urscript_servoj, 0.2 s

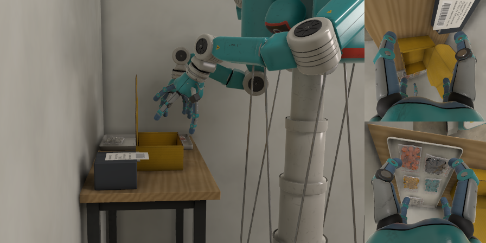R joints -15 2 31 126 11 -108 -58, 214 -459 122, 9 -5 -99, 88 47 6, 111, tips 0 -62 124, 62 0 124, 0 62 124, -62 0 124. L joints 52 15 -69 91 43 -60 -72, 417 -86 183, 25 -48 -84, 90 44 1, 126, tips 0 73 123, 73 0 123, 0 -73 123, -73 0 123. Torso joints 592. Base. Camera 976 972 368, -48 -86 -17, -88 48 1
servoj([-0.2652, 0.0369, 0.5391, 2.1947, 0.1904, -1.8903, -1.0062]) # right
rq_move(30) # right
set_thumb([0.000, -0.062, 0.124]) # right
set_index([0.062, 0.000, 0.124]) # right
set_middle([0.000, 0.062, 0.124]) # right
set_ring([-0.062, 0.000, 0.124]) # right
servoj([0.9084, 0.2598, -1.1970, 1.5896, 0.7421, -1.0547, -1.2555]) # left
rq_move(0) # left
set_thumb([0.000, 0.073, 0.123]) # left
set_index([0.073, 0.000, 0.123]) # left
set_middle([0.000, -0.073, 0.123]) # left
set_ring([-0.073, 0.000, 0.123]) # left
set_torso([0.592])
set_base([0.000, 0.000, 0.0000])

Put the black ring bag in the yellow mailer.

servoj([-0.2934, 0.0507, 0.4862, 2.1725, 0.2010, -1.8341, -1.0737]) # right
rq_move(57) # right
set_thumb([0.000, -0.056, 0.123]) # right
set_index([0.052, 0.000, 0.124]) # right
set_middle([0.000, 0.052, 0.124]) # right
set_ring([-0.052, 0.000, 0.124]) # right
set_base([0.000, 0.000, 0.0001])
